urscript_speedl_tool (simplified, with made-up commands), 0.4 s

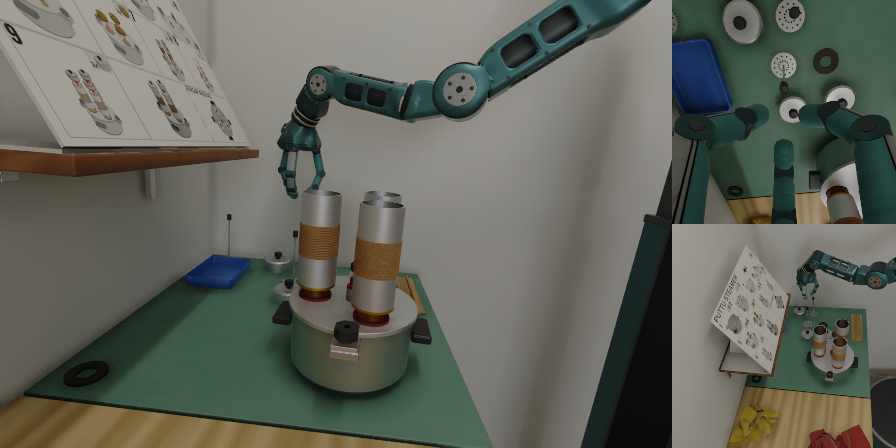R -81 111 795, 0 100 0, 74 0 -67, 30, tips 0 -23 153, 20 12 152, -20 12 152. Base. Camera 341, 2 22 97, 100 -7 0

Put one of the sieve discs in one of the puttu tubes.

speedl(in_tool([0.001, 0.000, 0.038, 0.00, 0.00, 0.00]), a=5)
rq_move(204)
set_thumb([0.000, 0.000, 0.000])
set_index([0.000, 0.000, 0.000])
set_middle([0.000, 0.000, 0.000])
set_base([0.000, 0.000, 0.000])
